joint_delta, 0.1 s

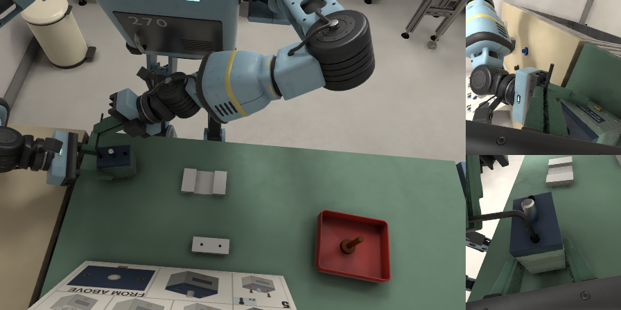R joints 90 50 -79 102 125 -58 -71, 452 -105 31, -19 80 -57, 97 23 1, 48. L joints 133 20 -121 122 2 -15 6, 403 -109 109, 18 -86 -47, -3 47 -88, 3. Torso joints 433. Base. Camera 768 176 740, -46 1 -89, -7 100 5

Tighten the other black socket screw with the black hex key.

R500499497498495499501490 L492523497456467639470497 B500500500
